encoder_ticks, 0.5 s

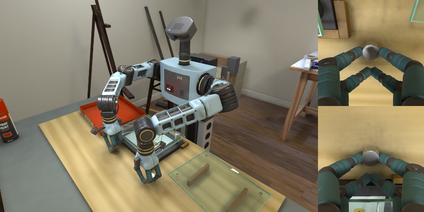R joints 99 -7 -105 43 -73 86 -42, 563 31 39, -1 0 -100, 1 -100 0, 21, tips 19 -19 130, 19 19 130, -19 5 127, -19 -6 127. L joints 113 40 -125 74 -67 77 117, 568 287 34, 0 0 -100, -1 100 0, 22, tips 18 19 130, 19 -19 131, -19 -5 126, -19 6 126. Torso joints 724. Base. Camera 871 708 613, -58 -67 -47, -74 67 -2
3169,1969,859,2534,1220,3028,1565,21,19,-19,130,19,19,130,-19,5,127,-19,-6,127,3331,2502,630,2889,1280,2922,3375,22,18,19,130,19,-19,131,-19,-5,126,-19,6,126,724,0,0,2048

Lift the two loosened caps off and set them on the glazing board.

3157,1969,853,2537,1212,3013,1569,7,19,-7,126,19,0,123,-19,-5,122,-19,3,122,3324,2503,629,2889,1277,2914,3375,7,18,6,126,19,1,123,-19,3,122,-19,-3,122,724,0,0,2048
